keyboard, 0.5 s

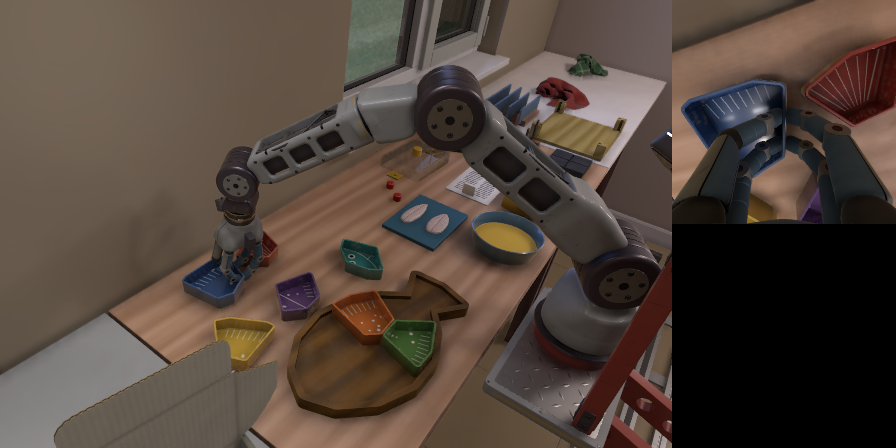R -149 720 819, -7 99 9, 79 0 61, 0, tips 18 -6 146, 18 7 146, -18 6 146, -18 -7 146. Base. Camera 752, 5 58 81, 100 -8 0

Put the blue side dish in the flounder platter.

> d14 r65 s15 k1 q9 j1
